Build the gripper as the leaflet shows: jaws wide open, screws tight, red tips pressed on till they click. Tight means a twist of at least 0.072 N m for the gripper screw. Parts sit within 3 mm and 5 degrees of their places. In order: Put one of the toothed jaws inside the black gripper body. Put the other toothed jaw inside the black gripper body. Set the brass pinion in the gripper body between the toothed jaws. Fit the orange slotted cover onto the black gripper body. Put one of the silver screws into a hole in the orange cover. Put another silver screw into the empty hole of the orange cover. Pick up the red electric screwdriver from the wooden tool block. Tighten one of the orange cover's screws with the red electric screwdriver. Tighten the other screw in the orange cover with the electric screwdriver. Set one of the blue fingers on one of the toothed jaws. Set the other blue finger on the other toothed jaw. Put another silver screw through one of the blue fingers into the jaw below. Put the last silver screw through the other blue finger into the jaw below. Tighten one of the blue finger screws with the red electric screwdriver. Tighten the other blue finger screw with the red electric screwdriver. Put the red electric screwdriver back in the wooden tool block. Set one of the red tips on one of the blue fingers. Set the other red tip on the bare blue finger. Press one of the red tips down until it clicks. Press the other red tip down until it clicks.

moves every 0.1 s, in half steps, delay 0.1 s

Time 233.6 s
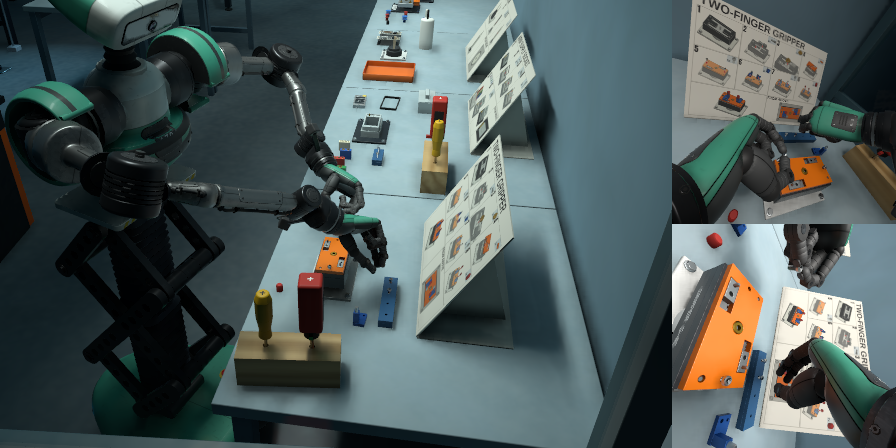C534 R522698505549579464560500580008t514536624i521561625m504557625r490541561l479538555e421624460 L504690539488550414401497512000t518464606i519445608m506457568r491460561l480462555e462645662

L496512487467486503500e473566494
L496512489467486505500e461580492
L496510489467486505500e449590489
L496512487467484503500e434602480
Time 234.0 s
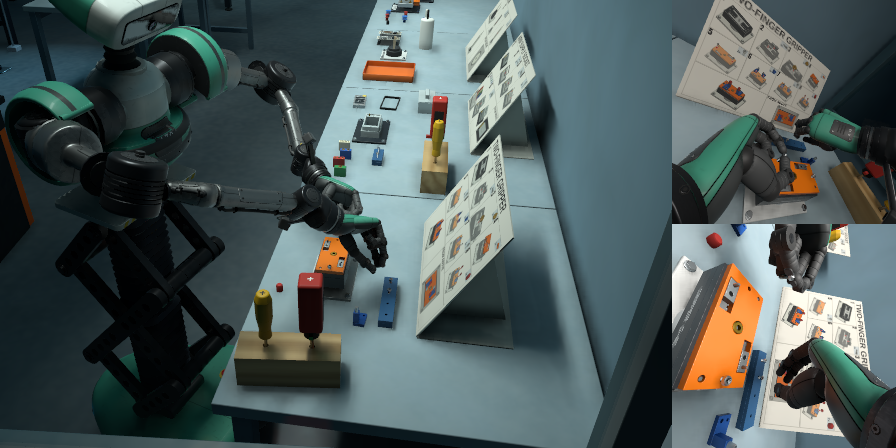C534 R522698505549579464560500580008t514536624i521561625m504557625r490541561l479538555e421624460 L503692536495529404400495503000t518464606i519445608m506457568r491460561l480462555e457657661

L496512489469486504500e417608472
L497516493475488502500
L498520498484492502500
L500518498
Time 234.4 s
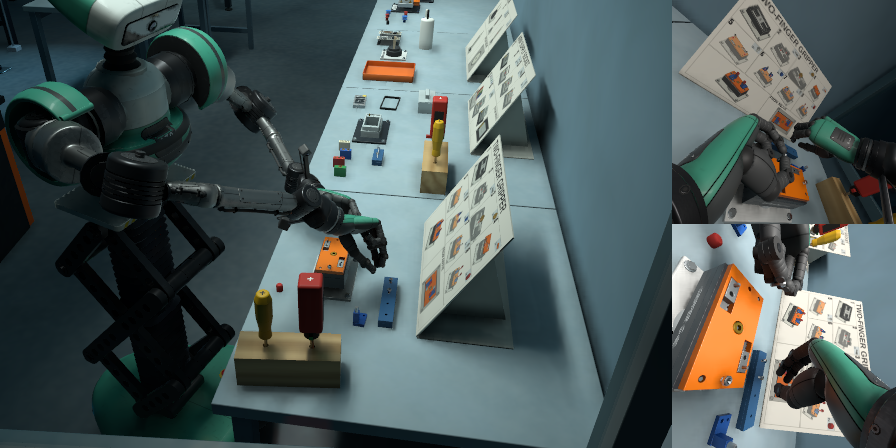C534 R521698505549579464560500580008t514536624i521561625m504557625r490541561l479538555e421624460 L503694534503511401400493496000t518464606i519445608m506457568r491460561l480462555e442677656

L500516500498498500500e472524486
Le483514491
hold
hold
